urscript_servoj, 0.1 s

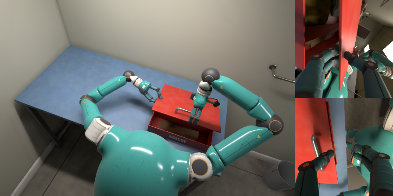R joints 139 74 -73 116 -34 105 82, 284 -154 302, -30 -1 -95, -95 -1 30, 46, tips 0 -32 146, 12 31 147, -12 31 147. L joints 58 55 -21 109 -51 65 -31, 427 47 178, -20 -95 -23, 36 -29 89, 1, tips 0 7 144, 12 -10 147, -12 -11 147. Torso joints 418. Base. Camera -247 -54 1053, 59 15 -79, 34 -94 7
servoj([2.4255, 1.2907, -1.2669, 2.0232, -0.5889, 1.8373, 1.4282]) # right
rq_move(162) # right
set_thumb([0.000, -0.032, 0.146]) # right
set_index([0.012, 0.031, 0.147]) # right
set_middle([-0.012, 0.031, 0.147]) # right
servoj([1.0168, 0.9556, -0.3594, 1.8979, -0.8935, 1.1386, -0.5348]) # left
rq_move(253) # left
set_thumb([0.000, 0.007, 0.144]) # left
set_index([0.012, -0.010, 0.147]) # left
set_middle([-0.012, -0.011, 0.147]) # left
set_torso([0.418])
set_base([0.000, 0.000, 0.0000])

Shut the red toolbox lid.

servoj([2.4070, 1.2391, -1.2788, 1.9464, -0.6272, 1.8602, 1.4006]) # right
servoj([1.0230, 0.9545, -0.3591, 1.8853, -0.8926, 1.1398, -0.5347]) # left
rq_move(255) # left
set_thumb([0.000, 0.000, 0.141]) # left
set_index([0.012, 0.002, 0.142]) # left
set_middle([-0.012, 0.003, 0.140]) # left
